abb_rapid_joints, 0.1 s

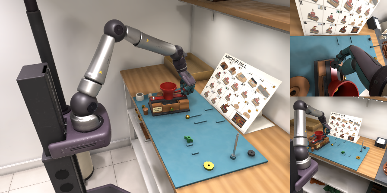R joints -35 42 -27 79 -1 52 61, 610 140 114, -20 19 -96, 69 -67 -28, 6, tips 6 35 122, 24 58 126, 6 55 124, -10 43 56, -22 42 51. Torso joints 687. Base. Camera 113 -862 748, 22 83 -51, 96 -28 -5
MoveAbsJ [-35.1,41.9,-26.7,79.4,-0.9,51.6,60.8], vmax, fine, tool0;
g_MoveTo 6.5;
Set_thumb [5.7,35.1,122.4];
Set_index [24.0,57.9,125.8];
Set_middle [6.4,55.2,123.9];
Set_ring [-10.3,43.1,56.3];
Set_little [-22.2,41.6,51.0];
Set_torso [687.3];
Set_base [0.0,0.0,0.0];

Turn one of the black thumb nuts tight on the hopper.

MoveAbsJ [-35.1,42.0,-26.6,79.1,-0.8,51.8,60.8], vmax, fine, tool0;
g_MoveTo 26.6;
Set_thumb [14.8,24.6,124.4];
Set_index [24.4,69.1,125.7];
Set_middle [6.4,69.1,125.4];
Set_ring [-10.3,41.0,62.8];
Set_little [-21.2,39.6,57.5];
Set_base [0.0,0.1,0.0];
